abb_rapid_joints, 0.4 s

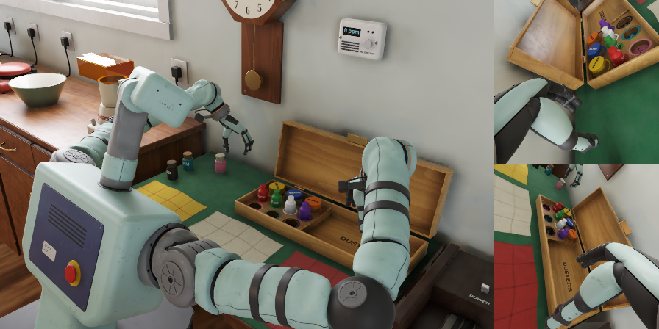R joints 5 102 43 108 146 -89 9, 480 -349 202, 0 0 -100, 70 72 0, 81, tips 13 -10 103, 18 89 104, 3 90 105. L joints 91 60 -43 76 124 -90 -1, 677 192 114, 1 -1 -100, -48 88 -1, 46, tips 12 -10 105, 18 -69 105, 3 -69 106. Torso joints 80. Base. Camera -282 -744 733, 66 61 -45, 68 -73 0
T_ROB_R: MoveAbsJ [4.6,101.9,43.2,107.9,145.8,-88.5,9.2], vmax, fine, tool0;
T_ROB_R: g_MoveTo 80.6;
T_ROB_R: Set_thumb [12.6,-10.4,103.3];
T_ROB_R: Set_index [17.8,89.0,104.3];
T_ROB_R: Set_middle [3.4,89.6,105.3];
T_ROB_L: MoveAbsJ [91.0,60.1,-42.9,75.6,124.1,-89.7,-1.4], vmax, fine, tool0;
T_ROB_L: g_MoveTo 46.5;
T_ROB_L: Set_thumb [12.2,-9.7,104.6];
T_ROB_L: Set_index [18.0,-68.8,105.4];
T_ROB_L: Set_middle [3.4,-68.7,105.6];
Set_torso [79.6];
Set_base [0.0,0.0,0.0];

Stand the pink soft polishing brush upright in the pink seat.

T_ROB_R: MoveAbsJ [4.6,101.9,43.2,107.9,145.8,-88.5,9.1], vmax, fine, tool0;
T_ROB_L: MoveAbsJ [89.2,62.4,-39.8,65.4,130.2,-95.8,-12.6], vmax, fine, tool0;
T_ROB_L: g_MoveTo 49.4;
T_ROB_L: Set_thumb [12.3,-8.9,104.5];
T_ROB_L: Set_index [18.0,-69.3,105.4];
T_ROB_L: Set_middle [3.4,-70.6,105.6];
Set_base [-0.1,0.1,0.0];
